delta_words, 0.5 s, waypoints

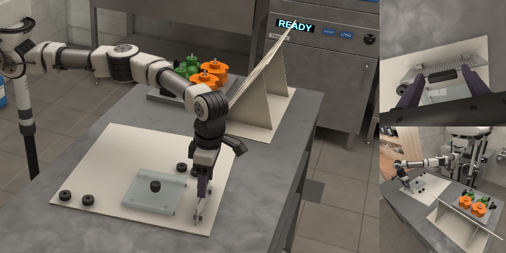R 78 804 1055, 0 100 -1, -25 0 -97, 68. Base. Camera 1760, 3 52 86, 100 -5 0

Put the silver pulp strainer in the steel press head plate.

R right 0 close 40 B500500500
